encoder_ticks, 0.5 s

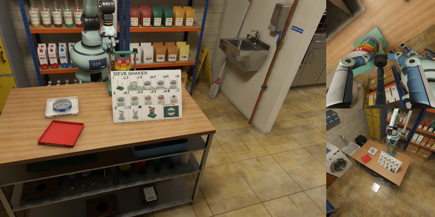R joints 5 9 107 1 59 166, 426 -37 312, -1 0 -100, -99 -15 1, 39, tips 0 -27 147, 24 14 147, -24 13 147. Torso joints 309. Base. Camera 1791 -581 879, -66 49 -57, 55 83 8
2107,2147,3269,2056,2719,3937,39,0,-27,147,24,14,147,-24,13,147,309,0,0,2048

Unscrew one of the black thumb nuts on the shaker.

2106,2145,3272,2055,2719,3751,13,0,-21,146,15,9,147,-19,11,146,309,0,0,2048
